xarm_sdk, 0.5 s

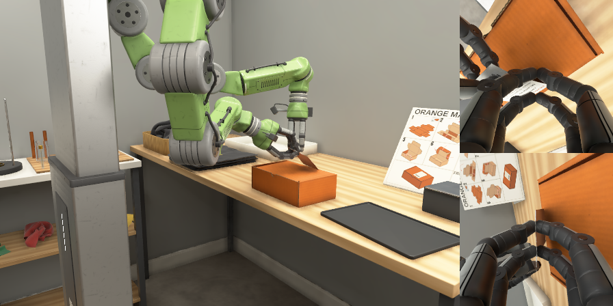R 506 -54 972, 83 -23 -50, -48 14 -86, 0, tips 18 -6 146, 18 5 146, -18 5 145, -18 -5 145. L 560 -8 967, -12 -10 -99, 71 68 -16, 0, tips 18 7 146, 18 -6 146, -18 -7 145, -18 6 146. Base. Camera -310 -919 1211, 54 82 -21, 83 -55 -1
right.set_servo_cartesian([506.0, -53.5, 971.8, -120.2, 0.2, -105.7])
right.set_gripper_position(0)
right.move_thumb(18.4, -5.7, 145.8)
right.move_index(18.4, 5.0, 145.5)
right.move_middle(-18.4, 5.5, 145.1)
right.move_ring(-18.4, -5.4, 145.4)
left.set_servo_cartesian([559.9, -7.8, 967.1, -170.8, -0.6, 133.7])
left.set_gripper_position(0)
left.move_thumb(18.5, 6.9, 145.8)
left.move_index(18.4, -6.1, 145.9)
left.move_middle(-18.4, -6.9, 145.5)
left.move_ring(-18.4, 6.1, 145.6)
base.move(0.0, 0.0, 0.0)

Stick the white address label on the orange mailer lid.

right.set_servo_cartesian([491.9, -54.7, 932.1, -120.2, 0.3, -106.0])
right.move_thumb(18.4, 10.3, 136.8)
right.move_index(18.4, -13.5, 136.2)
right.move_middle(-18.4, -11.6, 136.9)
right.move_ring(-18.4, 14.2, 134.4)
left.set_servo_cartesian([556.8, -57.8, 933.0, -167.3, -0.4, 133.6])
left.move_thumb(18.5, 4.6, 144.4)
left.move_index(18.4, -2.3, 144.6)
left.move_middle(-18.4, -3.7, 144.1)
left.move_ring(-18.4, 3.0, 144.1)
